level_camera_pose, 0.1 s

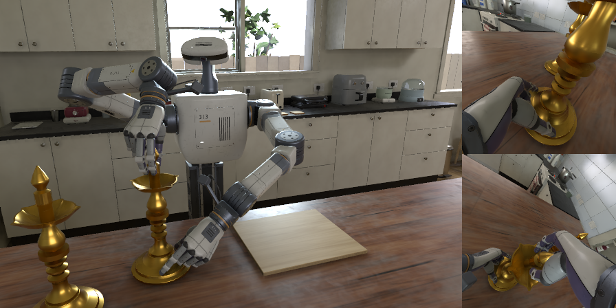R -181 235 706, -1 100 0, -15 0 -99, 34, tips 14 22 124, 24 71 125, 6 71 125, -10 41 60, -22 41 53. L -153 476 700, -72 68 13, 18 0 98, 64, tips 18 6 125, 16 -100 126, 6 -45 64, -10 -43 57, -22 -41 52. Base. Camera 505, 0 29 96, 100 2 0
R455559426499600500485500401034t500500500i500500500m500500500r500500500l500500500 L462619425428568513518500598064t500500500i500500500m500500500r500500500l500500500 B500500500

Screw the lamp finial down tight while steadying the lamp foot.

R455559426500600500533500406035r500500502l501499503 L461620425428568514518500598048t497489502i499510503l500501501
